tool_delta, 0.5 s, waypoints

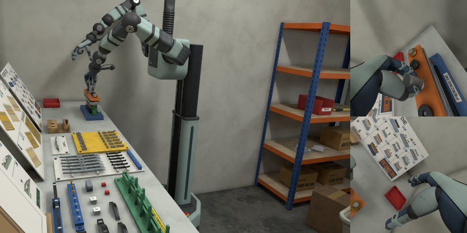R -527 172 1764, 0 100 0, -87 0 -50, 81, tips 13 -11 103, 20 89 104, 5 90 105, -9 34 56. L -442 315 1650, 0 100 0, 69 0 -72, 17, tips 12 -22 104, 21 -51 106, 5 -53 105, -9 -35 48. Base. Camera 470, 2 26 97, 100 -8 0

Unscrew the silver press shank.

R499500500500500500500t500500500i500500500m500500500r500500500 L498501500500501377485t504480494i497513495m499510496r500499499 B500500500
